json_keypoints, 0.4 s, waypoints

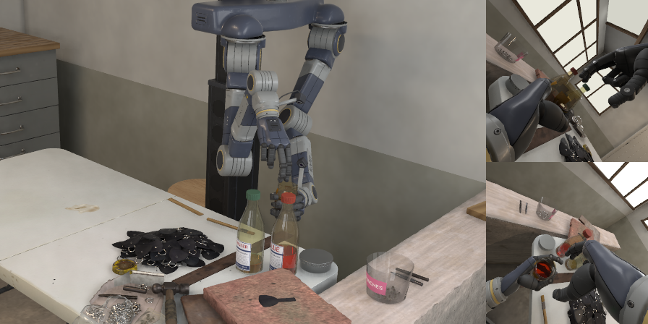R 346 -360 201, 0 -1 -100, 86 -52 0, 78, tips 15 0 124, 23 93 125, 6 93 125, -10 40 66, -21 39 60. L 348 -381 121, -27 -95 15, -96 24 -17, 0, tips 25 -50 106, 17 -86 124, 5 -43 104, -11 -46 109, -19 -36 102. Camera 1395 -1744 859, -60 72 -35, 75 66 5
{"right": {"points": [346.3, -358.8, 321.1, 303.9, -334.2, 201.1, 387.7, -384.8, 201.1], "thumb": [15.2, 0.3, 124.1], "index": [23.3, 92.9, 125.4], "middle": [6.4, 93.5, 125.0], "ring": [-9.6, 40.5, 65.8], "little": [-21.1, 38.9, 59.7]}, "left": {"points": [380.3, -266.2, 104.0, 338.8, -378.2, 119.7, 357.9, -383.0, 123.1], "thumb": [24.9, -49.8, 105.6], "index": [17.3, -86.0, 123.9], "middle": [4.9, -43.2, 104.4], "ring": [-11.3, -46.4, 108.6], "little": [-19.3, -35.7, 101.6]}}

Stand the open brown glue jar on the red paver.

{"right": {"points": [364.1, -334.4, 286.2, 322.0, -309.7, 166.1, 406.7, -358.7, 166.2], "thumb": [15.3, 0.4, 124.1], "index": [23.3, 93.1, 125.4], "middle": [6.3, 93.7, 125.0], "little": [-20.8, 38.8, 59.8]}, "left": {"points": [380.2, -266.4, 104.5, 338.7, -378.4, 119.7, 357.8, -383.2, 123.0], "thumb": [25.2, -77.0, 78.1], "index": [17.9, -85.1, 124.2], "middle": [4.4, -37.4, 100.0], "ring": [-9.8, -40.0, 105.1], "little": [-16.7, -35.1, 100.2]}}
